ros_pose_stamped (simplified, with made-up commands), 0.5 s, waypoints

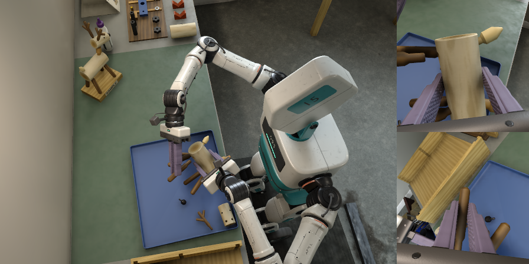R 511 19 229, 17 76 -63, 46 -63 -63, 16. L 398 -25 174, 23 -75 -62, -89 -42 19, 62. Base. Camera 510 427 1324, -9 -44 -89, -97 23 -1
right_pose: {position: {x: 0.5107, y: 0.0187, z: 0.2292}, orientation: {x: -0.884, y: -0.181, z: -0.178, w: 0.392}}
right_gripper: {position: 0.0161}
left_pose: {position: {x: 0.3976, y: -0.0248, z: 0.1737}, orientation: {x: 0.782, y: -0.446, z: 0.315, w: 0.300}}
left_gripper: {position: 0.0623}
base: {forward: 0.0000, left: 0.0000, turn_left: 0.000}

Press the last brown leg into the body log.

right_pose: {position: {x: 0.5041, y: 0.0140, z: 0.2288}, orientation: {x: -0.884, y: -0.182, z: -0.177, w: 0.392}}
right_gripper: {position: 0.0003}
left_pose: {position: {x: 0.3973, y: -0.0250, z: 0.1745}, orientation: {x: 0.782, y: -0.446, z: 0.316, w: 0.300}}
left_gripper: {position: 0.0524}
base: {forward: 0.0002, left: 0.0003, turn_left: 0.000}
